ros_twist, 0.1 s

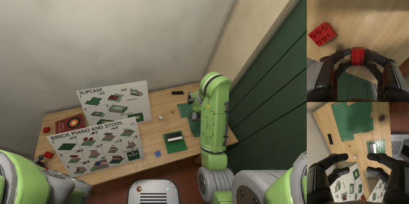R 451 -196 305, 26 0 -97, -97 -1 -26, 40, tips 18 -28 131, 18 28 130, -18 28 130, -18 -28 131. L 206 633 22, 0 0 -100, -75 -66 0, 29, tips 18 22 147, 18 -23 147, -18 -22 147, -18 22 147. Base. Head 0 55. Camera 103 1 867, 57 0 -82, 0 -100 0

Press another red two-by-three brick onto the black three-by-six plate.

right_twist: {linear: {x: 0.000, y: 0.000, z: 0.000}, angular: {x: 0.00, y: 0.00, z: 0.00}}
right_gripper: {position: 0.040}
right_thumb: {thumb_x: 0.000, thumb_y: 0.000, thumb_z: 0.000}
right_index: {index_x: 0.000, index_y: 0.000, index_z: 0.000}
right_middle: {middle_x: 0.000, middle_y: 0.000, middle_z: 0.000}
right_ring: {ring_x: 0.000, ring_y: 0.000, ring_z: 0.000}
left_twist: {linear: {x: 0.002, y: 0.002, z: 0.004}, angular: {x: 0.00, y: 0.00, z: 0.00}}
left_gripper: {position: 0.011}
left_thumb: {thumb_x: 0.000, thumb_y: -0.102, thumb_z: -0.045}
left_index: {index_x: 0.000, index_y: 0.137, index_z: -0.075}
left_middle: {middle_x: 0.000, middle_y: 0.138, middle_z: -0.074}
left_ring: {ring_x: 0.000, ring_y: -0.138, ring_z: -0.074}
cmd_vel: {linear: {x: 0.000, y: 0.000}, angular: {z: 0.00}}
head: {pan: 0.00, tilt: 0.00}
